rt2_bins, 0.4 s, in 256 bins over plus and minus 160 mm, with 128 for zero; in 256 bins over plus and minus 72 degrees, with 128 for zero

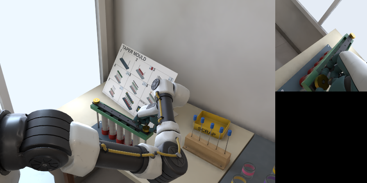R 431 -450 949, 0 0 -100, 50 87 0, 12, tips 17 28 106, 18 65 107, 6 43 70, -10 40 62, -21 39 56. Base. Camera -426 -314 1729, 82 -10 -56, -11 -99 1

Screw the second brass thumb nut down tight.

0 127 127 128 127 128 89 255 128 128 128 128 128 128 128 128 125 128 128 126 128 128 126 128 128 128
